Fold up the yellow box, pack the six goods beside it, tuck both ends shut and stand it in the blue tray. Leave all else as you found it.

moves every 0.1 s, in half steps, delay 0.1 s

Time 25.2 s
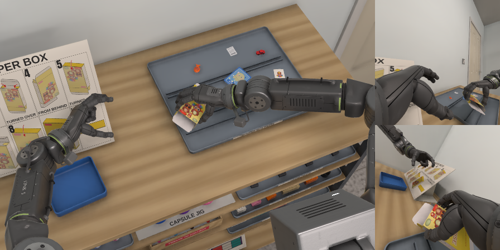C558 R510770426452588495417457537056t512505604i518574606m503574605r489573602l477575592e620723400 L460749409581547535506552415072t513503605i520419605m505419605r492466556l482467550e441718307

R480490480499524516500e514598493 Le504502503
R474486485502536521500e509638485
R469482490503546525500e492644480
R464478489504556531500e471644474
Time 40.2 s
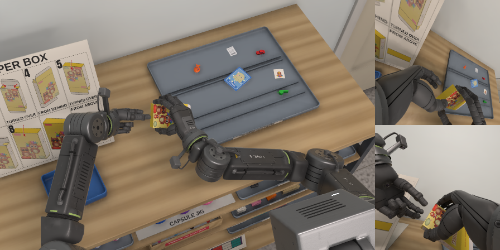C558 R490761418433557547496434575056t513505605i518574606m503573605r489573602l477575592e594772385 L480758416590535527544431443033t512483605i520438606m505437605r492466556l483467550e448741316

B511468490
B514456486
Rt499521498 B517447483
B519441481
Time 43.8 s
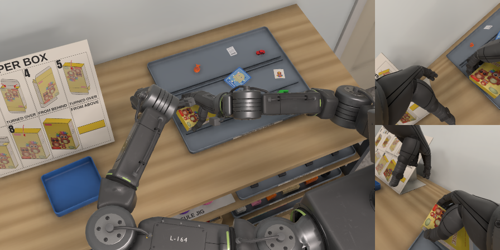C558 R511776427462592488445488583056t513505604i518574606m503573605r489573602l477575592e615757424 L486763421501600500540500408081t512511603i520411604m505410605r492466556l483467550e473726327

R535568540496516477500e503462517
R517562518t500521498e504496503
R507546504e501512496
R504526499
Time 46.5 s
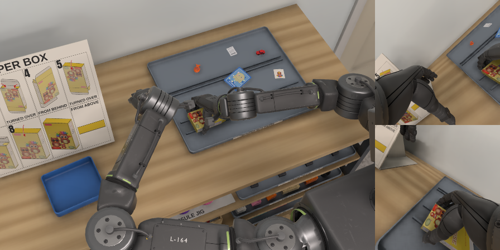C558 R517790434475596489453498588071t512498604i518581606m503580606r489580603l477580590e615750428 L485763420500600500539500408081t512511603i518411604m504410605r489410602l476412586e472726326

R502484498t500496500i500504500m500505500r500505500l499506497
R502460498l499506497e494464511
R508436502e500436520
R521424508e513414529
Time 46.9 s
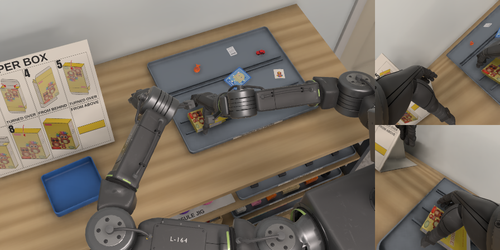C558 R517787434475596489452497588080t512493604i518586605m503585606r489586603l477582589e615749428 L485763420500600500539500408081t512511603i518411604m504410605r489410602l476412586e472726326

R549426520e540418534 L525506509t500495501i500505501m500505499r500505500l500503502
R583438533e576440538 L566520525t500498501i500504502m500501500
R611450545e607464536 L606534541i500504501m500501500r500503500l500501501
R625456549e619474530 L627540550t500498500m500502500r500501500l500501501e522508594
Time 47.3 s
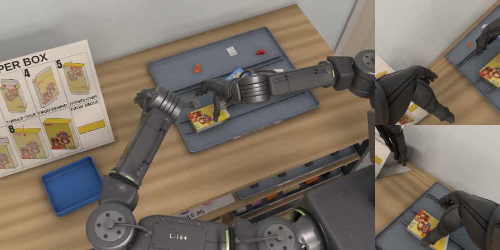C558 R525775438474596489453497588081t512493604i518586605m503586606r489586603l477582589e621736434 L491765423500600500539500408081t513508604i518414605m504413605r489414602l476414587e473726329

R628458552e622476520 L632540553t500498501e530492606
R627458550e582484508 L631540550e537474611
R627458550e624480502 L629540548e548460618
R629458550e626478492 L627542548e559454616
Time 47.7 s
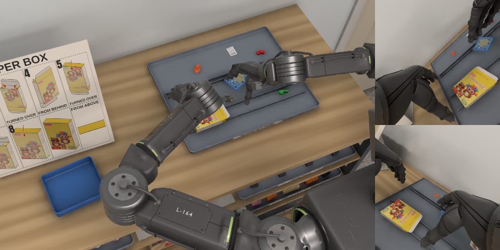C558 R549767448475596489453497588081t512493604i518586605m503586606r489586603l477582589e647731439 L516773434500600500539500408078t513506604i518416605m504415605r490415602l476415588e479724351

R608466542500500500500 L604534539e560460600
R569478524 L565520523
L525506509
hold
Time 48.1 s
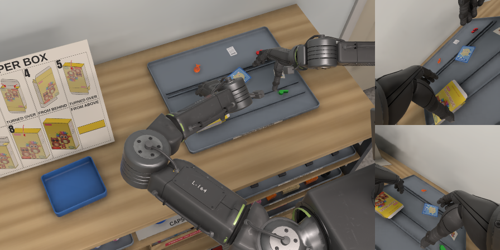C558 R563763454474596489453497588081t512493604i518586605m503586606r489586603l477582589e661728437 L529778439499600500539500408078t513506605i518416605m504415605r490415602l476415588e485719363

hold
hold
hold
L502518498500498500500t500498500i500502500m500502500r500502500
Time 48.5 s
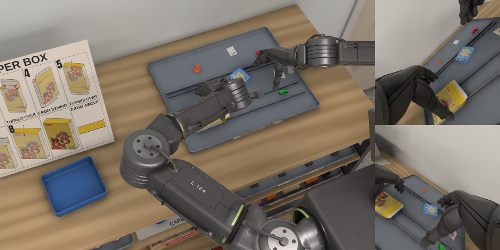C558 R563762454475596489453498588081t512493604i518586605m503586606r489586603l477582589e661728437 L529778439500600500539500408078t513506605i518416605m504415605r490415602l476415588e486718364

L500538498500496500500t500495501l500502501
L498554498t500498500i500501500l501500500
L498554498500496500500t500494501i500503500m500502500l500501501
L498546498t500501499i500499500m500501500
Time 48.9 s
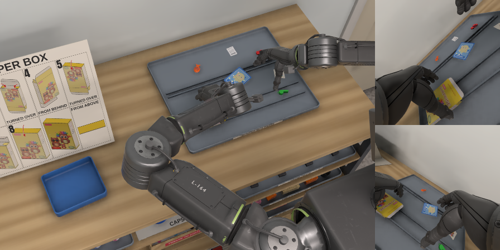C558 R563762454475596489453498588081t512493604i518586605m503586606r489586603l477582589e661728437 L529784439500600500541500409073t513503605i518418605m504417605r490416602l477416588e486721365

L500536498i500499500
L500522498t500503499
hold
hold
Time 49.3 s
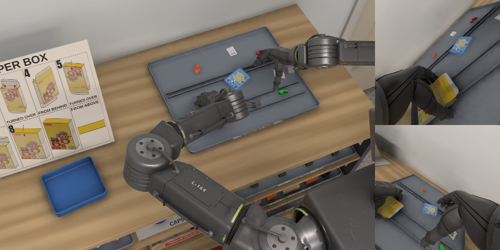C558 R563762454475596489453498588081t512493604i518586605m503586606r489586603l477582589e661728437 L529790439500600500542500409073t513503604i518417606m504418605r490416602l476417588e487725365

L500498498t500496500i500502500m500503500r500504500
Lt500494500i500504500m500506500r500506500l501502501
Lt500494500i500504500r500506500
Lt500494500i500504500m500505500r500506500l500503501
Lt500494500i500504500m500505500r500506500l500504502
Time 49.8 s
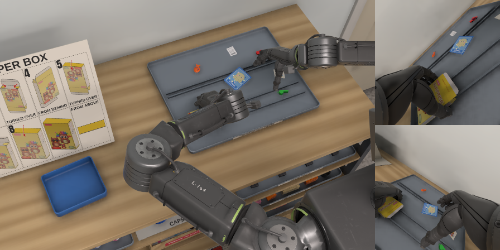C558 R563762454475596489453498588081t512493604i518586605m503586606r489586603l477582589e661728437 L529790439500600500542500409064t513498604i518421606m504423605r490422602l477418589e487726365

Lt500494500i500504500m500505500r500506500
Lt500499500i500504500m499500500r500502500l500504502
Li500504500m500499500
Lt500495500i500501500m500501500l500506501
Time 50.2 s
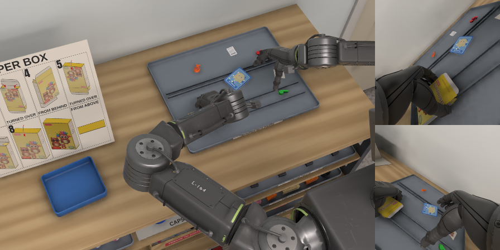C558 R563762454475596489453498588081t512493604i518586605m503586606r489586603l477582589e661728437 L529790439500600500542500409058t513496604i518425605m503426605r490426602l477422591e487726365

Lt500486500i500504500m500504500r500502500
Lt501478498i500508500m500506499r500503500
Lt501476498i500511500m500507500r500504500l500501500
Lt500477497m500508499l500501500
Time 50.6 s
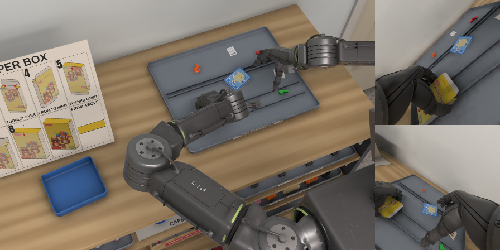C558 R563762454475596489453498588081t512493604i518586605m503586606r489586603l477582589e661728437 L529790439500600500542500409056t514494604i518425605m503426605r489426602l477428592e487726365

Li500512499
Li500512500
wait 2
Rm500499500
Rt500499500i498501500m500486498r500493500l500502499
Rt500498499i496502499m501464487r500472495l501486504
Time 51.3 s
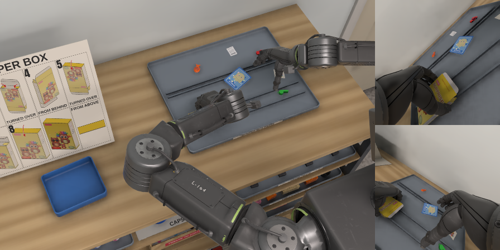C558 R563762454475596489453498588080t512493604i518586605m503585606r489586603l477582589e661728437 L529790439500600500542500409056t514494605i518426605m503426605r489426602l477429592e487726365

Rt500497499i495503499m501455467r502451473l504460495
Rm502468462r502457459l505451474
Rm501486471r502478460l504467458
Rl501490468
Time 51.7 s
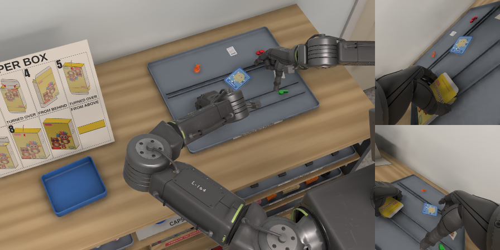C558 R563762454475596489453498588061t512490603i513588604m505538571r491535571l482535576e661728437 L529790439500600500542500409056t514494605i518426605m503426605r489426602l477429592e487726365

Rm500499495l500502486
Rl500501496 Lt498478497
Rr500500499l500501497
Rl500500498
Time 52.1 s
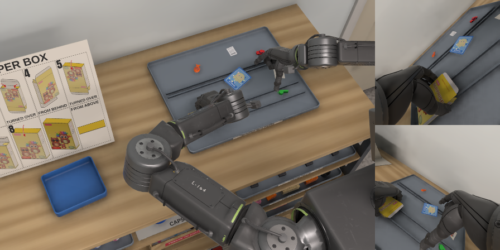C558 R563762454475596489453498588061t512490603i513589604m505537562r491534556l482533552e661728437 L529790439500600500542500409056t513494604i518426605m503426605r489426602l477429592e487726365

hold
hold
Rt500504501i500496501e500500500 L500470498e500480500
Rt500509500i500489498 L500442498502500498500e495466493
Rt500513495i500484490 L497424495505500493500e491460484
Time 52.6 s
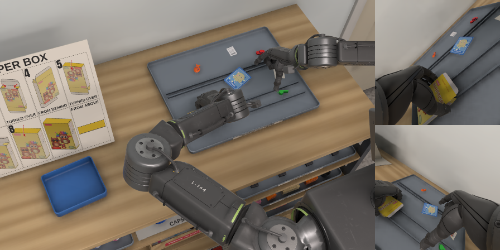C558 R563762454475596489453498588054t512494604i513584605m505537562r491534556l482533551e661728437 L529786439500600500542500409056t513494604i518426606m503426605r489426602l477429592e486723365

R498502502502498498500t500514489i500487489 L495428493507500485500e482474470
R482512517515494485500t501510495i500499501l501500499 L489440492514500468500e468494447
R466524536533488470500t500508499i500494500m500500498r500500498l501500498 L485452491521500453500e458514426
R451536549545482458500t500501496i500499496m501500500r501500500l501500500e412484511 L482464488528500442500e451526409
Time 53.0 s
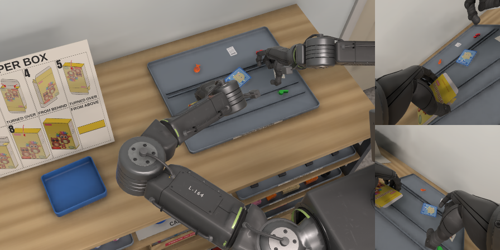C558 R562764456479598493451496587035t513507597i512574599m505537562r491534556l482533550e660728438 L528776439511599506542500409056t512494604i518426606m503426605r489426602l477429592e483720360

R448540555550480455500t500503497i501495496m500500499r500500499l500500499e405482508 L480468486531500437500t501477497
R448540555550480453500t500507497i501494499m500500498r500500498l500500498 L482468486531500435500
R453544554550482455500t500498498i500502498m500500501r500500501l500500501 L484470487531500437500
R458550549545484460500t500499500i500500498m500500501r500500501l500500501 L484470489531500437500
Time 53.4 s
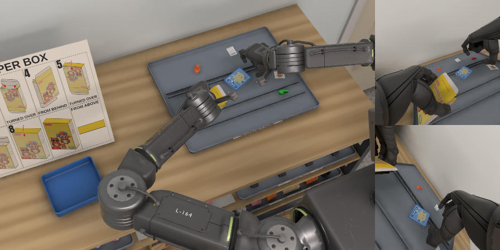C558 R554771466505598520439487578026t513513594i513566596m505537560r492534554l482533548e645726439 L526770437546586523542502409056t513494604i518426606m503426605r489426602l477429592e476725344

R466560538537486469500t500503500i500496498m500500499r500500499l500500499 L484472489531500437500
R481570525522490480500t500497499i500503500m500500501r500500501l500500501 L484472489531500437500
R492572511512496490500r500500501l500500501 L488472487531502437500e494510458
R500554502 L490474488531502437500e499490475
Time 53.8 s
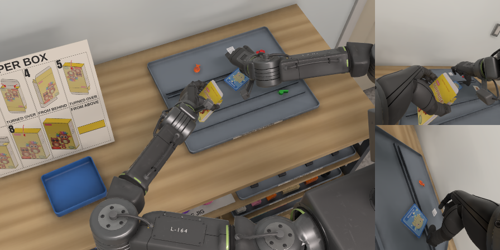C558 R548781473519590539431484570028t513511593i513567594m505537561r492534555l482533549e632729438 L524765436573558536543503410056t513494604i518426606m503426605r489426602l477429592e473730331

R502528498 L489472492531500437500e497476493
L487474491531500437500e500484508
L490474490531500437500e502500513
R502500498 L492474490531500437500
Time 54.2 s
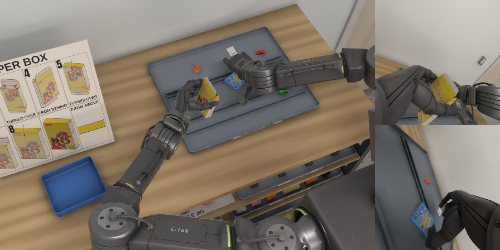C558 R548786473520589540431484570034t513508593i513571594m505537563r492534556l482533550e630732437 L522759435588519543544504410056t513494604i518426606m503426605r489426602l477429592e473728328

L494474491531500437500
L494474491531500437500
L495474493530500441500
L497482495521500457500
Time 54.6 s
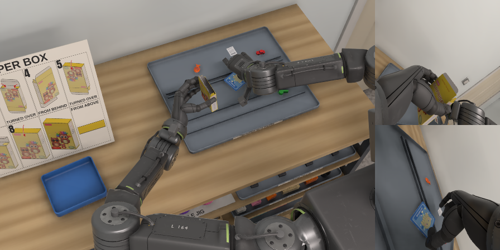C558 R548787473520589540431484570034t513508593i513571594m505537563r492534556l482533550e630732437 L520753433587478543545504411056t513494604i518426606m503426605r489426602l477429592e473732330

hold
L502496498504500493500
hold
hold
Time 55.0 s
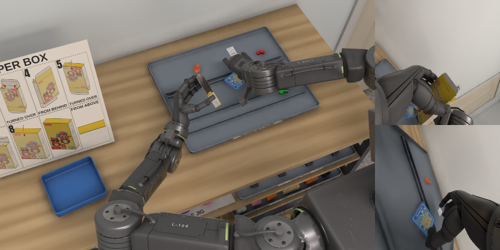C558 R548787473520589540431484570034t513508593i513571594m505537563r492534556l482533550e630732437 L519751433583463541546504411056t513494604i518426606m503426605r489426602l477429592e474736333

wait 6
L504498499
L506498499
hold
hold
hold
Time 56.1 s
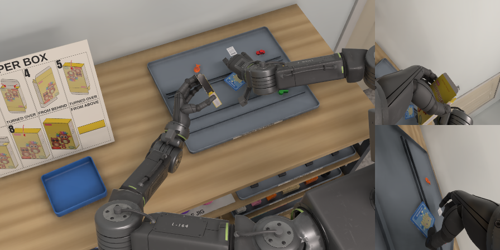C558 R548787473520589540431484570034t513508593i513571594m505537563r492534556l482533550e630732437 L520751433583463541546504411056t513494604i518426606m503426605r489426602l477429592e474736333

R507522505496498501500
R510542512490496500500
R510548512
R507534505e498512498
R504518499
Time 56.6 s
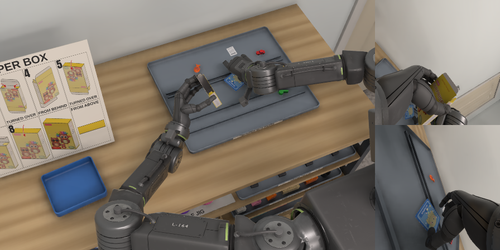C558 R549792475519591537430487570034t513508593i513571594m505537563r492534556l482533550e631735437 L520751433583463541546504411056t513494604i518426606m503426605r489426602l477429592e474736333

R502506498500500502500
hold
L502498498
hold
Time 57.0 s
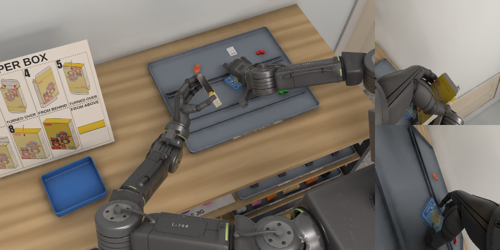C558 R549794475519591536430487570034t513508592i513571594m505537563r492534556l482533550e630736437 L520751433583463541546504411056t513494604i518426606m503426605r489426602l477429592e474736333

Rt501499500
hold
R502500498
Lt500477497i499512499m501508499r501504500
hold
R502502498
Rt500502500i499499500
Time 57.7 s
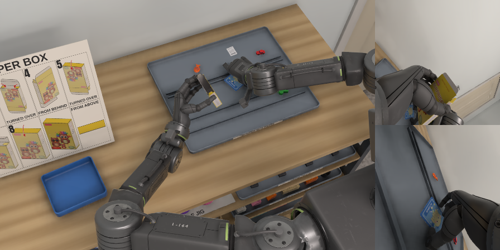C558 R549795475519591536430487570034t513508592i513571594m505537563r492534556l482533550e630736437 L520751433583463541546504411056t513494604i517426605m504426605r490426602l477429592e474736333

Rt500505500i500496500m500500498r500500499l501500499
Rt500506499i500495499m500500497r500500497l501500498
hold
Rm500500497l500500498
Rm500500497r500500498l500500498
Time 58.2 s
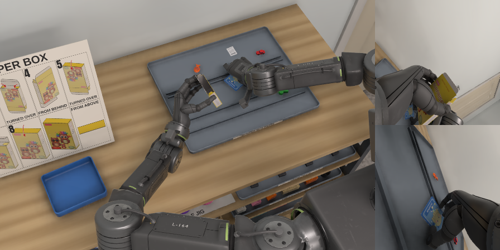C558 R549795475519591536430487570029t512511592i513568593m505537560r492534553l482533549e630736437 L520751433583463541546504411056t513494604i517426605m504426605r490426602l477429592e474736333

R502500498r500500498
R502502498t501503499i501497498m500500497r500500498l500500498
Rt501502499i501498498r500501498
Rt501501499m500500499l500501499
Ri500499500m500500502r500501500l500501500
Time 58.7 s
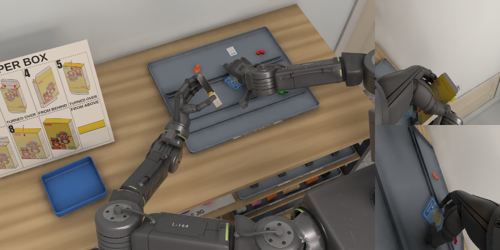C558 R549795475519591536430487570029t512512591i513568592m505537556r492534551l482533546e630736437 L520751433583463541546504411056t513494604i517426605m504426605r490426602l477429592e474736333

Ri500499500m500500503r500500502l500500501
Rt501500500m500500503l500500502
Rm500500502r500500502
Rt500499500m500500502r500500502
R502502500l501499501
hold
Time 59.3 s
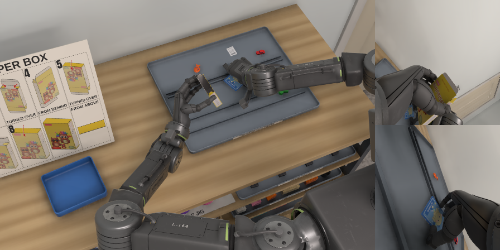C558 R549795475519591536430487570029t512511590i513569591m505537560r492534553l482534548e630736437 L520751433583463541546504411056t513494604i517426605m504426605r490426602l477429592e474736333

Rm500500501
Rr500500501l500500501
R502500498
Ri500501500m500500501
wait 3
Ri500499500
hold
R502502500
hold
Rt501502500i500497500m500500499
Rt501504500i500496499m500500497r500500498l500500498
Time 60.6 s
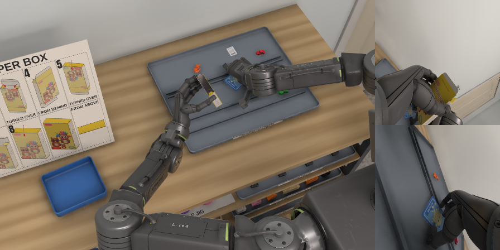C558 R549795475519591536430487570029t512511590i513569591m505537561r492534554l482533549e630736436 L520751433583463541546504411056t513494604i517426605m504426605r490426602l477429592e474736333

Rt501505499i500495499
Ri501495499m500500497r500500498
Rm500500497r500500498l501501498
Rr500500498
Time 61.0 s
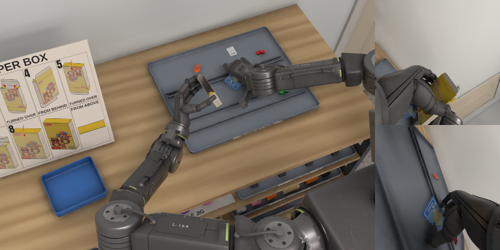C558 R549795475519591536430487570028t512512590i513569591m505537558r492534552l482533547e630736436 L520751433583463541546504411056t513494604i517426605m504426605r490426602l477429592e474736333

R502500500m500500497r500500498l500500498
hold
Rm500501498r499500498l500500498
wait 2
R502496498r500501499l500501500
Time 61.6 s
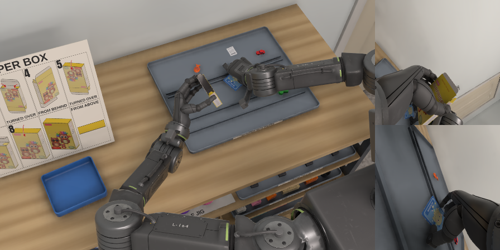C558 R549795475519591536430487570029t513512591i513569591m505538554r491534549l482534544e630736436 L520751433583463541546504411056t513494604i517426605m504426605r490426602l477429592e474736333

R502490498
R502482500
R502452498495502505500
R501410494487504514500
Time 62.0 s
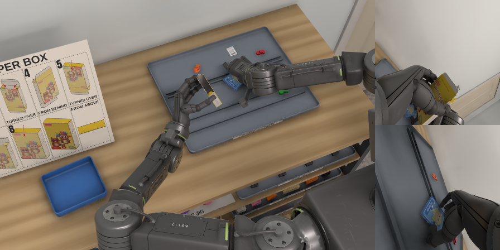C558 R549794475519591536430487570028t513513591i513569591m505538554r491535548l482534544e631736437 L520751433583463541546504411056t513494604i517426605m504426605r490426602l477429592e474736333

R496378481477506526500e531446510
R487366461468506537500
R479370443463508544500
R473374431460510547500
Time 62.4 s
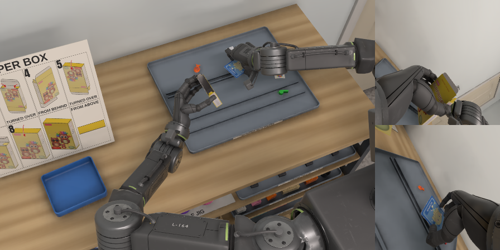C558 R547774471505597522434486574028t513513591i513569591m505538554r491535548l482535544e635728438 L520751433583463541546504411056t513494604i517426605m504426605r490426602l477429592e474736333

R470378427458510549500
R470378427458510549500e514478501
R470380425458508549500e512480500
R470380425458508549500e508480500
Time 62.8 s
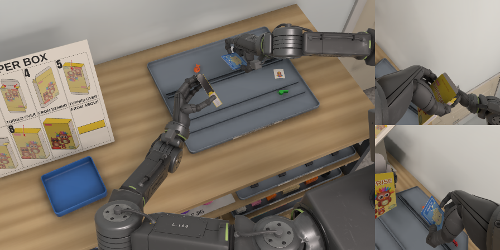C558 R541753458478597499442488581028t513513591i513569591m505538554r491535548l482535544e640724439 L520751433583463541546504411056t513494604i517426605m504426605r490426602l477429592e474736333

R468386424458508549500e498488500
R462392425458508549500
R445420426458508549500
R420462429458508547500 Lt501477497i500511500r499504500
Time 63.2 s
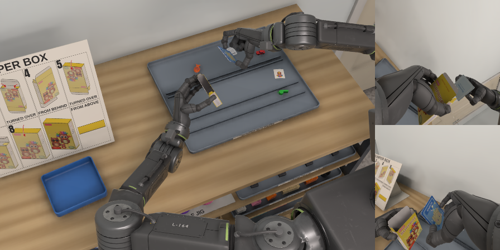C558 R532732442448582475450495587028t513513591i513569591m505538554r491535548l482535544e639721439 L520751433583463541546504411056t513494604i517426605m504426605r490426602l477429592e474736333

R418494443466508538500
R444506464
R479502484492502511500
hold
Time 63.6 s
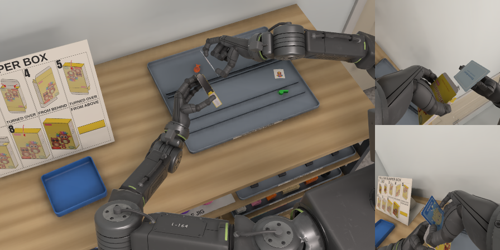C558 R521731435435567465454501589028t513513591i513569591m505538554r491535548l482535544e632727438 L520751433583463541546504411056t514494604i517426605m504426605r489426602l477429592e474736333

R504498499
Rt499503499
hold
hold
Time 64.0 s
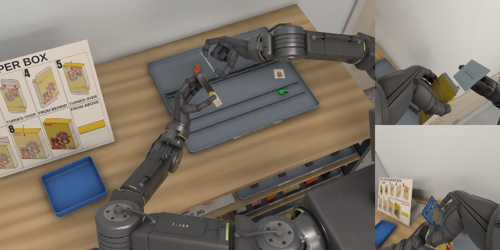C558 R521731435434567465453501589028t513513591i513569591m505538554r491535548l482535544e632727438 L520751433583463541546504411056t514494604i517426605m504426605r489426602l477429592e474736333

hold
hold
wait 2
R490514488
R478528479502500498500
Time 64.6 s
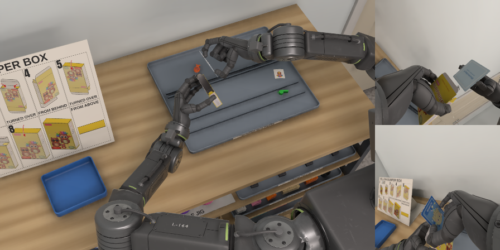C558 R521731435434567465453501588028t512513591i513569591m505538554r491535548l482535544e632727438 L520751433583463541546504411056t514494604i517426605m504426605r489426602l477429592e474736333

R474540477
R481544482 Lt499478497m500507499r501504500
R496542491500502500500e498522498
R510538500e512520500
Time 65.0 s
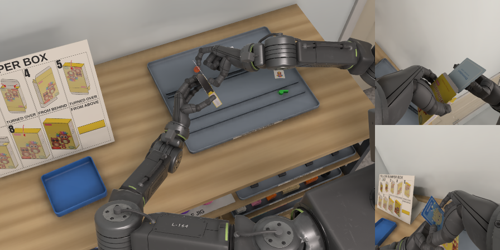C558 R517737431435568466453500588028t512513591i513569591m505538554r491535548l482535544e628730437 L520751433583463541546504411056t514494604i517426605m503426605r489426602l477429592e474736333

R519532506e520518502
R523528507e524518503
R517516505
hold
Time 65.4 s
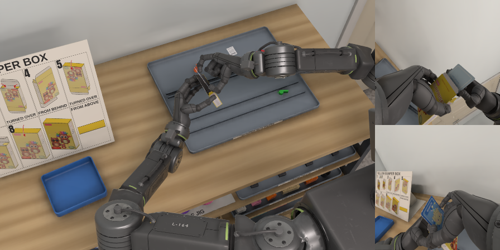C558 R519743432435568466454500589028t512513591i513569591m505538554r491535548l482535544e631734437 L520751433583463541546504411056t513494604i517426605m503426605r489426602l477429592e474736333

hold
hold
Rt500502499i501495499
Rt500501500i500498500
Rt500499500i500501500
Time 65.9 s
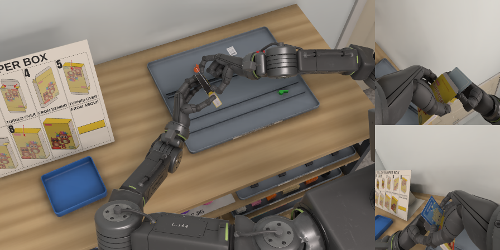C558 R520744433435568466454500589028t512513591i513570591m505538554r491535548l482535544e632734437 L520751433583463541546504411056t513494604i517426605m503426605r489426602l477429592e474736333

Rt499499500i499502502
Rt500498500i500503503
Rt500495503i500503503m500499503r500499502l500500501
Rt501495503m500500505r500499504l500500503
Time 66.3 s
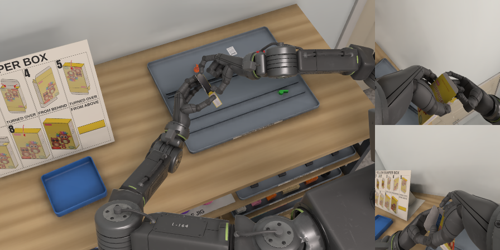C558 R520744433435568466454500589030t512512591i513571593m505538554r491535548l482535544e632734437 L520751433583463541546504411056t513494604i517426605m503426605r489426602l477429592e474736333

Rt501496503i500500501m500500505r500499503
R504496499t500498501m500500505
R517480505r500500502l500500501
R534460515l500500501
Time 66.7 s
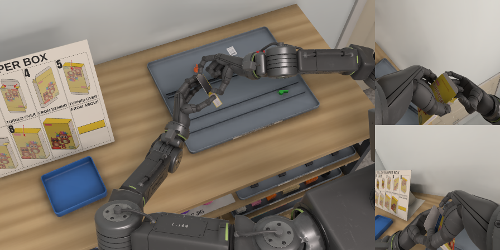C558 R520744433435568466454500589036t513507594i513573595m505537560r492534552l482534547e632734437 L520751433583463541546504411056t513494604i517426605m503426605r489426602l477429592e474736333

R562438529
R580430538m500500501r500500502l500500501
R568446530
hold
